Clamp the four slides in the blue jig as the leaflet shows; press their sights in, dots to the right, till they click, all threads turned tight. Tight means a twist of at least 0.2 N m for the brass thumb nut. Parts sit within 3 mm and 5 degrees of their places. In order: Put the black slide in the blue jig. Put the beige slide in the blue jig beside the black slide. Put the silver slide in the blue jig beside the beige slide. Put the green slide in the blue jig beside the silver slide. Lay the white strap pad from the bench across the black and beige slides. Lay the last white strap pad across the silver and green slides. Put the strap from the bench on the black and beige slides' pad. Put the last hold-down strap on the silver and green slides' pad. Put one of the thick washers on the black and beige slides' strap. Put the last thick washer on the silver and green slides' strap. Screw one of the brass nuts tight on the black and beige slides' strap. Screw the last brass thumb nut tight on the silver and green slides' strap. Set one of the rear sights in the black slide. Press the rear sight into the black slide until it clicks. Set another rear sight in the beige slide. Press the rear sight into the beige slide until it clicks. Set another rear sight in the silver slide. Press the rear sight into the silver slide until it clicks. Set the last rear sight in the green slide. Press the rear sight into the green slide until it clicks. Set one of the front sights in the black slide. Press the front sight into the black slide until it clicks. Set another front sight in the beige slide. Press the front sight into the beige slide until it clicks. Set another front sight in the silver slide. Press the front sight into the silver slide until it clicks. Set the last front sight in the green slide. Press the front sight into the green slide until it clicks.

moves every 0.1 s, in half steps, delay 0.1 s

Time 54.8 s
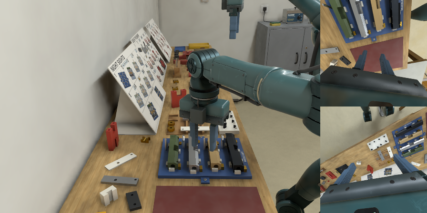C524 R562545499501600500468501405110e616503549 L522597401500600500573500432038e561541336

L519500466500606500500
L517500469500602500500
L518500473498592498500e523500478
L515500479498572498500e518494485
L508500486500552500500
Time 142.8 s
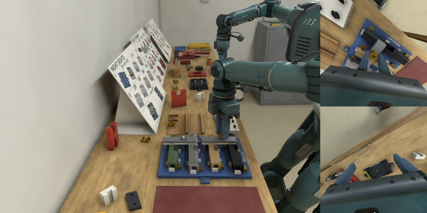C524 R574600593501600501465501406110e640536627 L542613442500600500527500404024e579546378

L500502500500538500500
L500502500500518500500
hold
hold
L500502500500502500510
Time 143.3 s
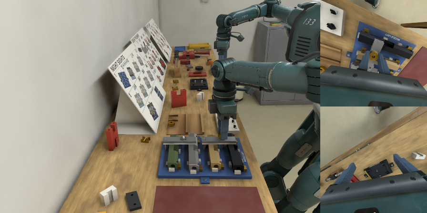C524 R574600593501600501465501406110e640536627 L542613442500600500505500400024e579546378

hold
hold
hold
hold
hold
L498478502500494500500
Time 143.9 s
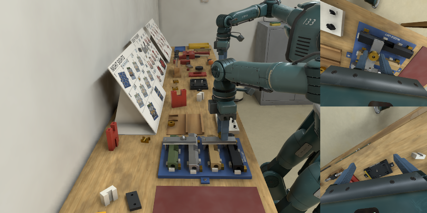C524 R574600593501600501465501406110e640536627 L542614442500600500505500400034e579546378

L495458507500482500503
L487464517500452500500
L476484526500420500500e473488523
L472496535500402500500
L470500538500396500500
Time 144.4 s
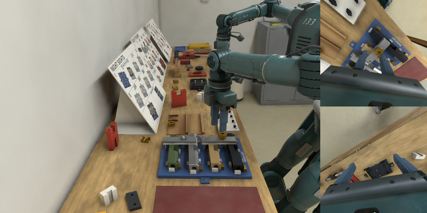C524 R574600593501600501465501406110e640535627 L538607448500600500554500416037e574543382

L472500537500394500500
L472500535500394500500
L470500536500392500500e471494533
Re502506502 L470500538500392502500e472492537
L470500538500394502500e474498535
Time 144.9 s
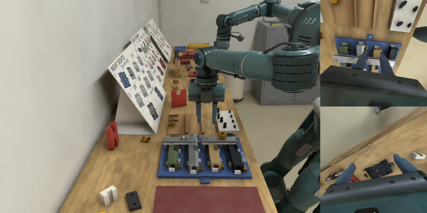C524 R574600593501600501465501406110e640535627 L529607459500600500600500509037e565543392

L472500535500392500500e474498539
L470500536500392500500
L470500536500394502500
L470498538500394502500
L472500535500394500500
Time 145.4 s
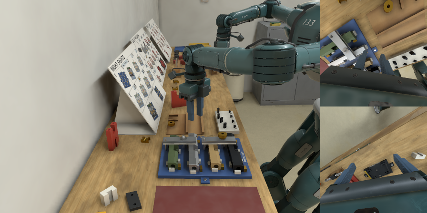C524 R574600593501600501465501406110e640536627 L522607468500600500555500583037e558543402

L472500537500394500500
L470502538500392502500
L470500536500392502500
L470500536500392500500e483494545
L470500538500394500500
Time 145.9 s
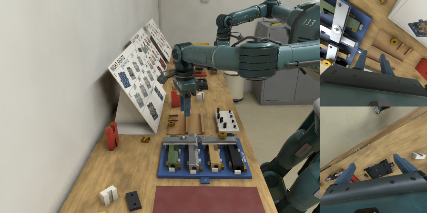C524 R574600593501600501465501406110e640536627 L514607477501600500461500592037e553543414

L470500538500394502500
L472500535500394500500
L470500536500394500500
L472506535498400500500
L475512533498410502500
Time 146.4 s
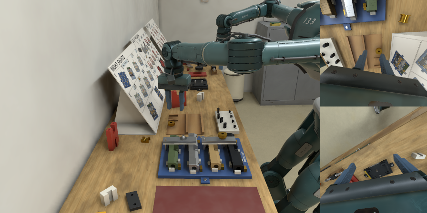C524 R574600593501600501465501406110e640536627 L506608487501600500402501520037e550544427

L482528523500430502500
L486544515500452502500
L493550507500476500500
L498546502
L500528500
